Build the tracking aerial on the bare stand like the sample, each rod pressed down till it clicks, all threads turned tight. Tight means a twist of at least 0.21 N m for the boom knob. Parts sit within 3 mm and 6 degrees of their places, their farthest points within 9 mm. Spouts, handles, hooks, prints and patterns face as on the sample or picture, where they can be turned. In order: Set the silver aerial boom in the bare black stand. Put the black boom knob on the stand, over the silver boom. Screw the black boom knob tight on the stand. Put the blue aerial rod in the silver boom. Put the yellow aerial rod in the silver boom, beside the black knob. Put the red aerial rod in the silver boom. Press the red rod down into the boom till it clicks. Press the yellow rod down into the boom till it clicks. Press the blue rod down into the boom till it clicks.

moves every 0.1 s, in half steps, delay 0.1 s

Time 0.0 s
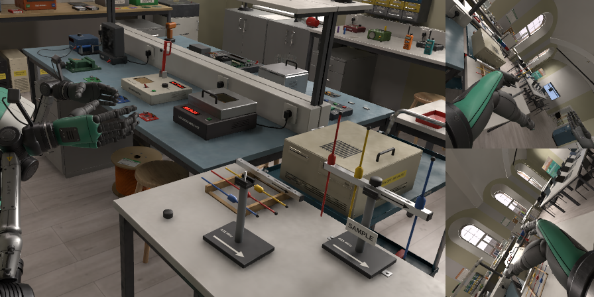C525 R441589498552484584584490446096t515488623i521606624m504606625r487607622l472604602e408655409 L405618603547492412412500453096t515512623i521394624m504394625r487393622l472396602e326701631

hold
R498496499 L498496499
R496486499e508496508 L496486499e496488499
R494474498501500498500e509490513 L496474499501500498500e493476494
R492462498e503478511 L494464498e492464492
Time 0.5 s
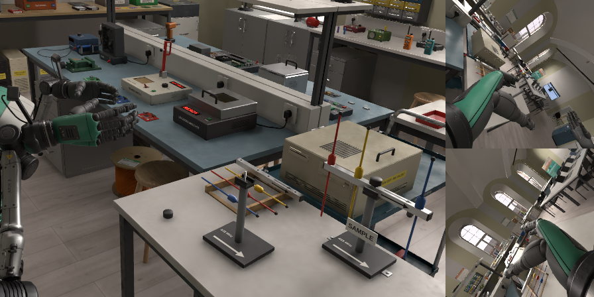C525 R440586497552484584584489446096t515488623i521606624m504606625r487607622l472604602e409654411 L405615602547491412412501453096t515512623i521394624m504394625r487393622l472396602e325698631

R494458498e503472511 L494458498e490456491
R496450499e506468516 L498450499e489448495
R498444499500500500500e509464521 L500444500e490442497
R499452502e500466515 L500452500e491448495
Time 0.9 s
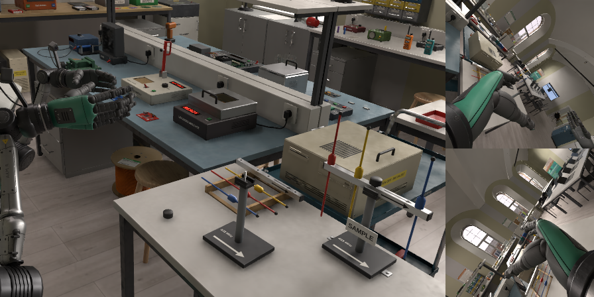C525 R439575497552483584584489446096t515488623i521606624m504606625r487607622l472604602e411647414 L404604602547491412412501453096t515512623i521394624m504394625r487393622l472396602e323687630

R500458500e494466507 L500458500e490454491
R500458500e493468509 L500458500e490454493
R500454500e495466509 L500456500e490452493
R499456502e495466509 L500458500e491452493
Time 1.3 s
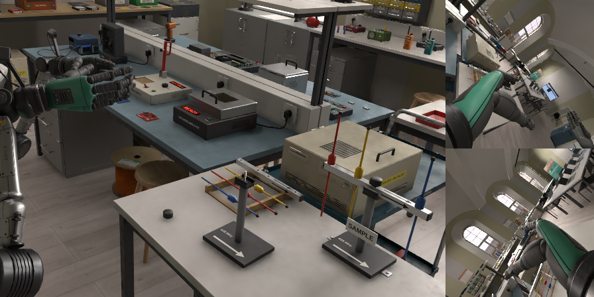C525 R439565497552483584584489446096t515488623i521606624m504606625r487607622l472604602e410639416 L404594602547491412412501453096t515512623i521394624m504394625r487393622l472396602e321676628

R500460500e494468507 L500460500e492456492
R500460500e493470509 L500460500e491456493
R500460500e493470509 L500462500e491456493
R502460501e495470511 L500460500e491456493
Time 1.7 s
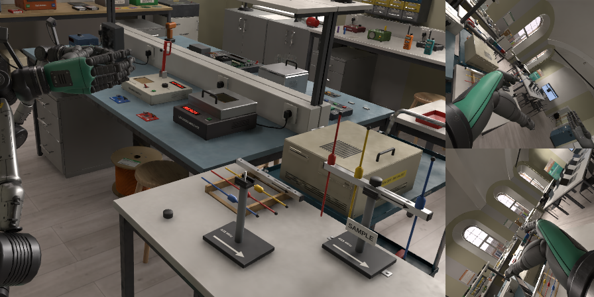C525 R439556497552483584584489446096t515488623i521606624m504606625r487607622l472604602e408632418 L404586602547491412412501453096t515512623i521394624m504394625r487393622l472396602e320667627

R502458501e497470512 L502458501e493454496
R500460500e495472511 L502460501e493456494
R499460502e496472513 L502460501e493456494
R501460502e496470513 L500460500e493454494
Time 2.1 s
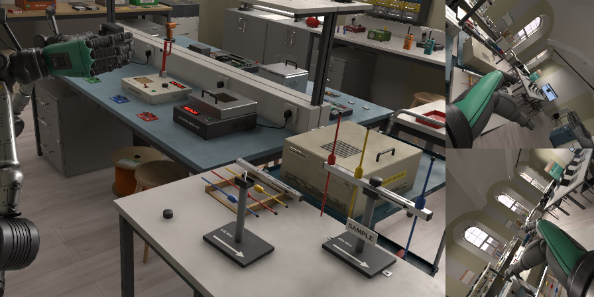C525 R439547497552483584583489446096t515488623i521606624m504606625r487607622l472604602e407626421 L404577602547491412412501453096t515512623i521394624m504394625r487393622l472396602e318657625

R502458501e498470516 L500458500e493454496
R502460501e498472516 L502460501e495456496
R502460501e500474521 L502460501e495456496
R502462501e500476523 L502462501e495458496
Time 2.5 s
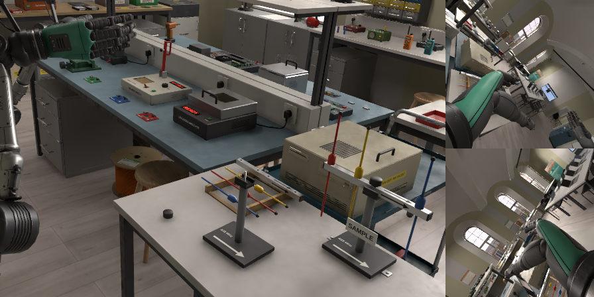C525 R440539497552483584583489446096t515488623i521606624m504606625r487607622l472604602e407620425 L404568602547491412412501453096t515512623i521394624m504394625r487393622l472396602e317647625

R502462501e501478525 L502462501e495458496
R502466501e499482525 L502468501e495462495
R501474502499500502500e495488524 L502476501499500502500e493468490
R501486502e500500529 L502486501e494478492
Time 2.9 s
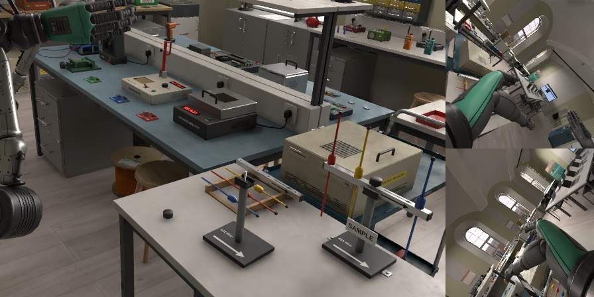C525 R440532497552484584583490446096t515488623i521606624m504606625r487607622l472604602e407616430 L405561602547491412412501453096t515512623i521394624m504394625r487393622l472396602e316639623

Re505510528
R502502501
hold
L500496500
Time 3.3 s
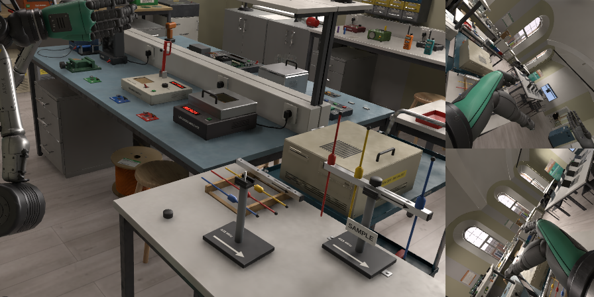C525 R441532498552484584583490446096t515488623i521606624m504606625r487607622l472604602e407617433 L405561603547492412412500453096t515512623i521394624m504394625r487393622l472396602e316638623

hold
hold
B504498495
B510495488
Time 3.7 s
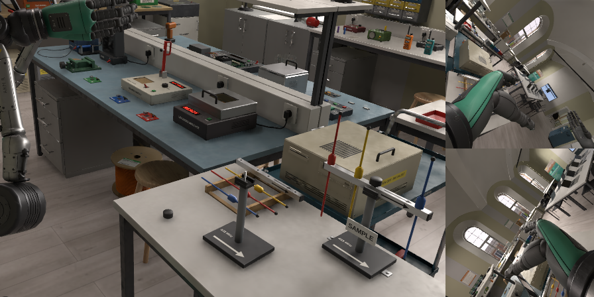C525 R440531497553484583583490445096t515488623i521606624m504606625r487607622l472604602e407617433 L405561602547491412412500453096t515512623i521394624m504394625r487393622l472396602e317638623

B516491480
B521488472
B527485465
B532482459
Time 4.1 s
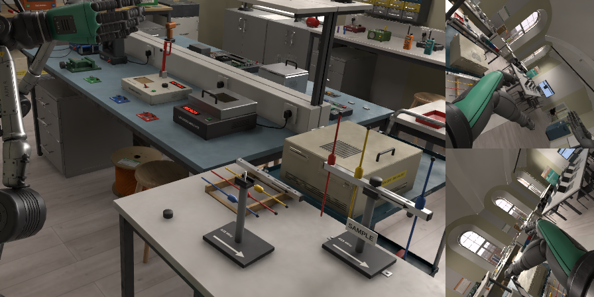C525 R449531486559484579579490439096t515488623i521606624m504606625r487607622l472604602e411617424 L422561593540492409408500460096t515512623i521394624m504394625r487393622l472396602e336638621

B535480455
B538479451
B540477448
B541476446
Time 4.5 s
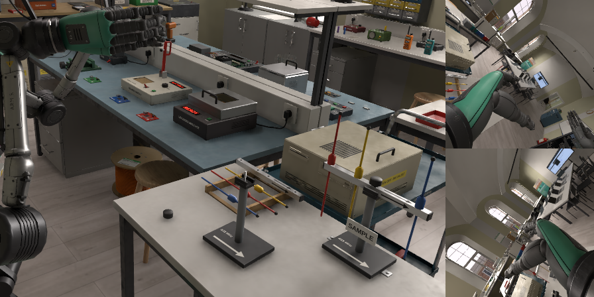C525 R463531463570484570569490428096t515488623i521606624m504606625r487607622l472604602e416617408 L452561574526491404403500474096t515512623i521394624m504394625r487393622l472396602e370638613

B540477447
B539478449
B537478451
B535480455
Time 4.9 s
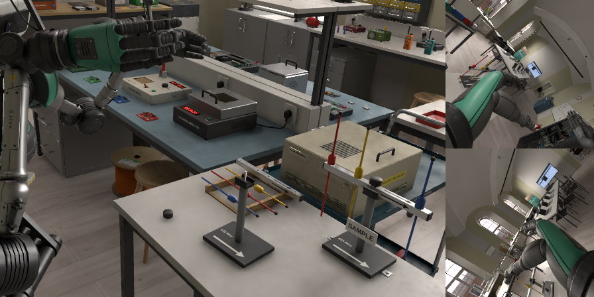C525 R473531437580484558557490418096t515488623i521606624m504606625r487607622l472604602e418617390 L479561548511492401401500489096t515512623i521394624m504394625r487393622l472396602e404638600

B531483460
B526486466
B520489473
B515492481
